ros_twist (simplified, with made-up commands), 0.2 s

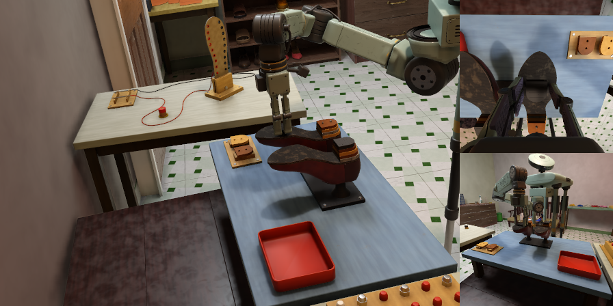R 622 186 175, 0 0 -100, 33 -95 0, 49. Base. Camera 474 1364 757, 21 -85 -48, -98 -16 -13

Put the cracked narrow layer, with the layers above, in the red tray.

twist: {linear: {x: -0.048, y: -0.021, z: 0.079}, angular: {x: 0.00, y: 0.00, z: 0.00}}
gripper: {position: 0.063}
cmd_vel: {linear: {x: 0.000, y: 0.000}, angular: {z: 0.00}}
